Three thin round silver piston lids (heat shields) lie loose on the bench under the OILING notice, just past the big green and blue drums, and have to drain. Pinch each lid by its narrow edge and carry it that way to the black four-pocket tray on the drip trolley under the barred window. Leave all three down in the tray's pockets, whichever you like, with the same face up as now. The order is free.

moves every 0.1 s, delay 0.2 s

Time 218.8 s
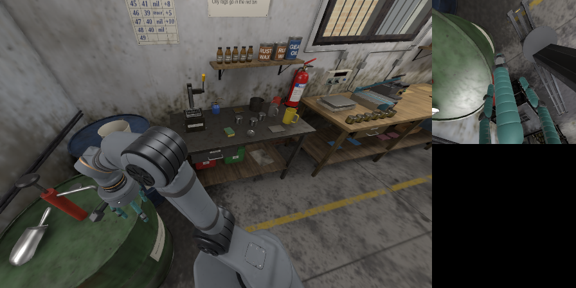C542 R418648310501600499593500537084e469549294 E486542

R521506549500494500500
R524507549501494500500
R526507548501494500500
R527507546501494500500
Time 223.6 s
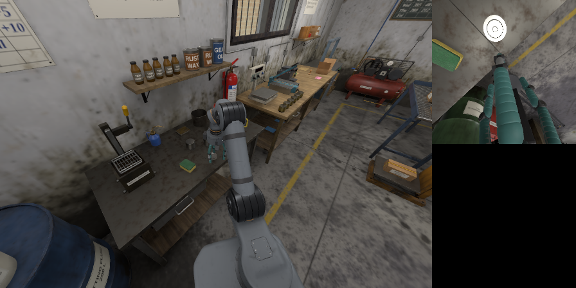C542 R495668403500600500570500572084e508564354 E486542

R495506519
R492510530
R490513538
R490517540
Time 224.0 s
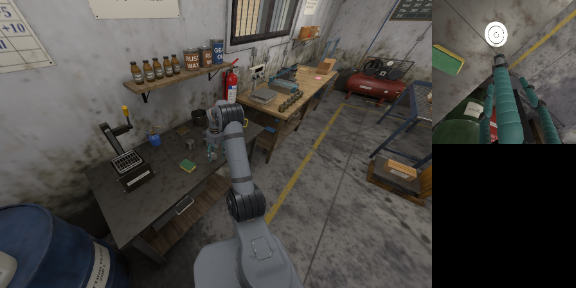C542 R494669407500600500570500572084e507567357 E486542

R491519538
R493520530
R495519521
R497514512
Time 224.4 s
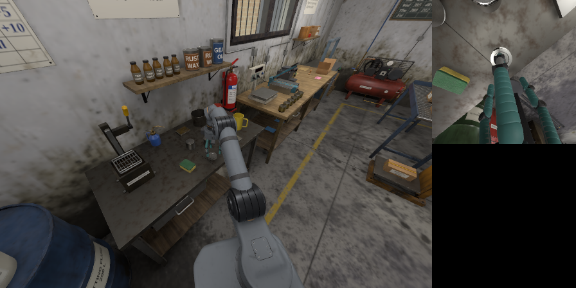C542 R490677425500600499570501572084e504586369 E486542

R499508505
R500503502
R500501501501501500500
hold
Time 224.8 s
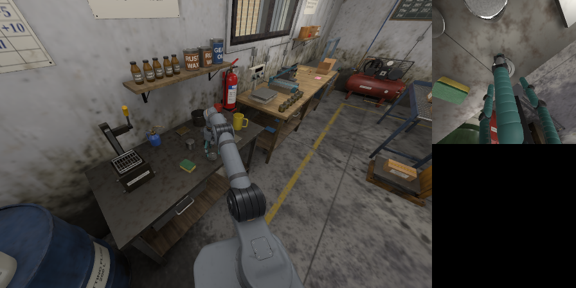C542 R489682429500600499570500572084e503598373 E486542

hold
R500507500
R500514500500499501493
R500516500
